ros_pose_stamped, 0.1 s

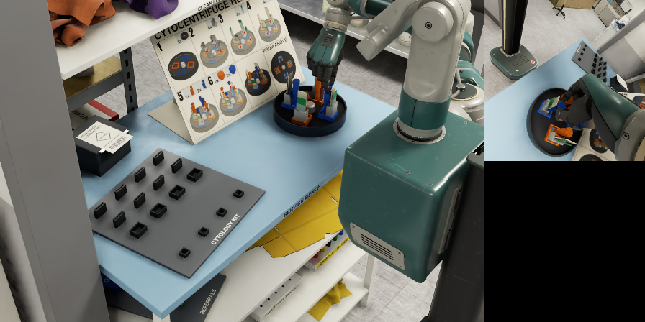R 514 -416 116, -1 -1 -100, -24 97 -1, 7, tips 15 30 124, 16 59 125, 6 45 63, -10 43 56, -22 42 51. Base. Camera -343 834 1113, 52 -56 -64, -74 -68 0
pose: {position: {x: 0.5142, y: -0.4163, z: 0.1162}, orientation: {x: 0.122, y: -0.993, z: 0.005, w: 0.007}}
gripper: {position: 0.0068}
thumb: {thumb_x: 0.0151, thumb_y: 0.0304, thumb_z: 0.1238}
index: {index_x: 0.0156, index_y: 0.0595, index_z: 0.1255}
middle: {middle_x: 0.0064, middle_y: 0.0450, middle_z: 0.0627}
ring: {ring_x: -0.0103, ring_y: 0.0426, ring_z: 0.0559}
little: {little_x: -0.0219, little_y: 0.0419, little_z: 0.0509}
base: {forward: 0.0000, left: 0.0000, turn_left: 0.000}

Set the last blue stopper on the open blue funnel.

pose: {position: {x: 0.5141, y: -0.4160, z: 0.1143}, orientation: {x: 0.118, y: -0.993, z: 0.001, w: 0.010}}
gripper: {position: 0.0000}
thumb: {thumb_x: 0.0161, thumb_y: 0.0372, thumb_z: 0.1224}
index: {index_x: 0.0168, index_y: 0.0517, index_z: 0.1232}
middle: {middle_x: 0.0064, middle_y: 0.0450, middle_z: 0.0626}
ring: {ring_x: -0.0105, ring_y: 0.0429, ring_z: 0.0558}
little: {little_x: -0.0215, little_y: 0.0419, little_z: 0.0508}
base: {forward: 0.0000, left: -0.0001, turn_left: 0.000}
